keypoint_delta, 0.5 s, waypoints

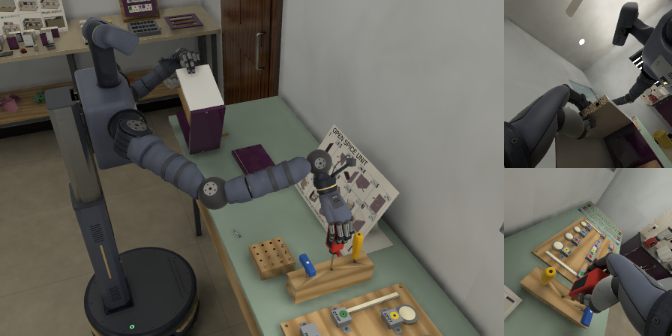R 264 985 929, 5 100 1, 45 -1 -89, 35, tips 15 21 124, 20 71 125, 3 72 125, -12 72 122, -28 67 109. L -245 876 1714, 33 37 -87, -13 93 35, 9, tips 15 -34 124, 23 -58 125, 6 -58 125, -10 -43 56, -22 -42 51. Base. Camera 2086, 0 63 78, 100 -1 0

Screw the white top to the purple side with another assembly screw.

R500503500506500487493501513t505550475i500470489m501483494r501493499l500500500 L499500500502491496499508503t506454472i495527486m498525485r500500500l500500500 B500500500
